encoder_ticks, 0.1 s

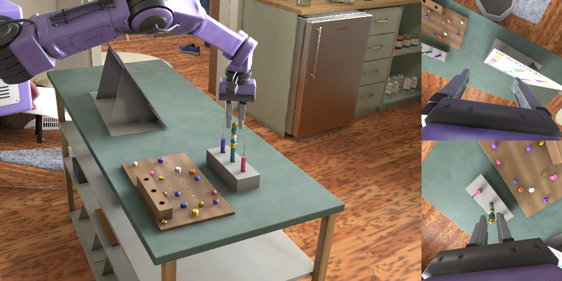R joints 120 33 27 70 -26 -72 -17, 632 -355 165, 0 0 -100, -74 67 0, 22. L joints 148 -1 36 72 10 -95 63, 562 43 402, 0 0 -100, 0 100 0, 94. Torso joints 801. Base. Camera -214 -1242 721, 58 68 -45, 77 -64 4
3418,2429,2359,2848,1747,1223,1859,22,3727,2039,2455,2871,2156,969,2766,94,801,0,0,2048

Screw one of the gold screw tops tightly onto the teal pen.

3386,2473,2445,2847,1676,1178,1451,22,3727,2039,2454,2871,2157,968,2767,94,801,0,0,2048
